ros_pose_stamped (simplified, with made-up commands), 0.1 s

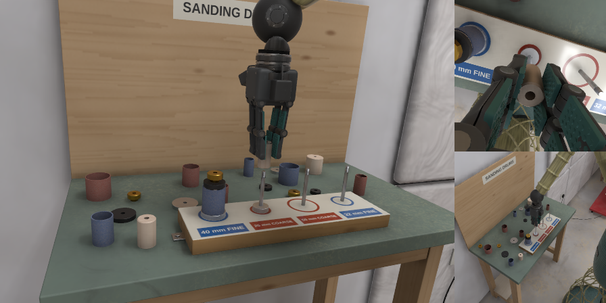R 594 -238 1021, 0 0 -100, -40 -92 0, 20. Camera 198 245 1180, 69 -67 -27, -68 -73 5
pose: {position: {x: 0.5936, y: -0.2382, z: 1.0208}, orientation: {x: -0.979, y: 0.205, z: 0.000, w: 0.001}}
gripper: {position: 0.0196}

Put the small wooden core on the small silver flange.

pose: {position: {x: 0.5911, y: -0.2367, z: 1.0127}, orientation: {x: -0.979, y: 0.206, z: 0.001, w: 0.001}}
gripper: {position: 0.0099}
